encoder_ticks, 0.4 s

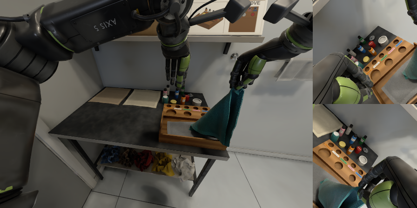R joints 116 51 -68 104 92 -98 45, 443 -203 298, 0 5 -100, 98 19 1, 0, tips 17 45 122, 20 61 127, 4 56 125, -12 51 122, -27 53 109. L joints 127 18 -83 93 -86 88 -114, 437 -23 299, 0 -4 -100, -98 22 -1, 0, tips 15 -40 124, 22 -52 126, 4 -50 126, -12 -50 121, -27 -53 109. Torso joints 239. Base. Head 8 35. Camera 108 10 445, 81 12 -58, 14 -99 0
3363,2624,1279,3226,3093,931,2559,0,17,45,122,20,61,127,4,56,125,-12,51,122,-27,53,109,3497,2257,1105,3106,1067,3049,752,0,15,-40,124,22,-52,126,4,-50,126,-12,-50,121,-27,-53,109,239,0,0,2048,2140,2451

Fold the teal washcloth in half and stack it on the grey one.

3362,2629,1281,3226,3095,930,2554,0,19,66,111,20,40,118,4,49,121,-12,52,122,-27,53,109,3496,2254,1105,3104,1066,3048,755,0,16,-53,120,20,-44,123,4,-47,124,-12,-50,121,-27,-53,109,239,0,0,2048,2139,2453
